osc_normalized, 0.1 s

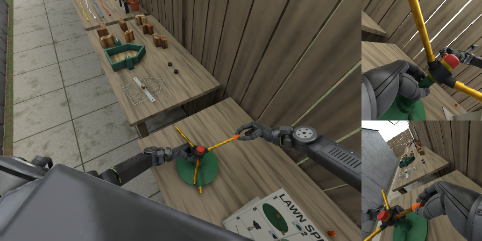R 479 -90 210, -46 76 -47, 89 39 -23, 8, tips 12 29 104, 20 49 105, 5 50 105, -9 36 47, -18 35 43. L 390 38 99, -19 -98 -4, -98 20 -1, 16, tips 13 -25 104, 21 -53 105, 5 -53 105, -9 -36 47, -18 -35 43. Base. Camera 121 22 768, 52 19 -83, 33 -94 0

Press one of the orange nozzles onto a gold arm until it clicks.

[-0.005, 0.013, -0.002, 0.000, 0.000, 0.000, 1.00, 0.006, 0.001, -0.007, 0.000, 0.000, 0.000, 0.000, 0.000, 0.000, 0.000, 0.000, 0.000, 0.000, 0.000, 0.000, 0.000, -0.002, 0.000, 0.000, 0.000, 0.000, 0.99, 0.000, 0.000, 0.000, 0.000, 0.000, 0.000, 0.000, 0.000, 0.000, 0.000, 0.000, 0.000, 0.000, 0.000, 0.000, 0.000, 0.000, 0.000]
